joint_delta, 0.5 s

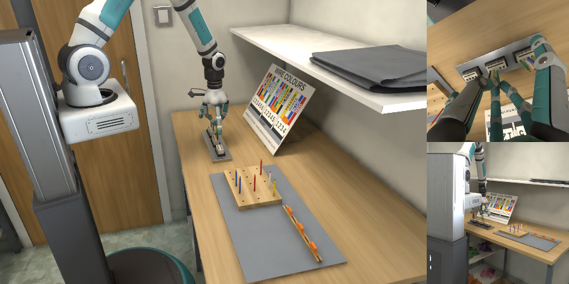R joints -12 35 117 0 28 12, 510 93 118, 0 0 -100, 100 -1 0, 0, tips 0 -7 146, 89 -29 145, 6 8 147, -6 0 144, -89 -29 145. Torso joints 774. Base. Camera 23 -912 630, 37 80 -48, 90 -44 -4

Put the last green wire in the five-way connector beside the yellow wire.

R500495500500505500500t500508495i500500500m494492495r506500498l500500500
